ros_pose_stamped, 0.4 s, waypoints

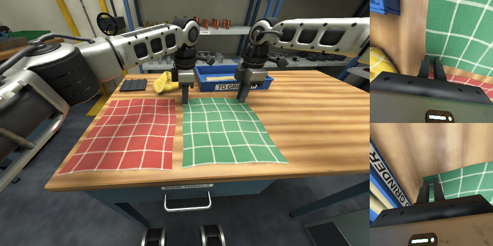R 530 -243 864, 0 0 -100, -100 -1 0, 12. L 532 -25 864, 1 0 -100, -100 -1 -1, 12. Base. Head -3 43. Camera 122 -4 1120, 73 -4 -68, -5 -100 0
right_pose: {position: {x: 0.5303, y: -0.2433, z: 0.8636}, orientation: {x: -0.710, y: 0.704, z: -0.002, w: 0.001}}
right_gripper: {position: 0.0124}
left_pose: {position: {x: 0.5315, y: -0.0252, z: 0.8637}, orientation: {x: -0.709, y: 0.705, z: -0.004, w: 0.003}}
left_gripper: {position: 0.0125}
base: {forward: 0.0000, left: 0.0000, turn_left: 0.000}
head: {pan: -0.050, tilt: 0.751}

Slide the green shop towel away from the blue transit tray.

right_pose: {position: {x: 0.5251, y: -0.2436, z: 0.8601}, orientation: {x: -0.710, y: 0.704, z: 0.000, w: -0.001}}
right_gripper: {position: 0.0062}
left_pose: {position: {x: 0.5268, y: -0.0250, z: 0.8601}, orientation: {x: -0.710, y: 0.705, z: -0.003, w: 0.002}}
left_gripper: {position: 0.0063}
base: {forward: -0.0002, left: 0.0000, turn_left: 0.000}
head: {pan: -0.047, tilt: 0.751}
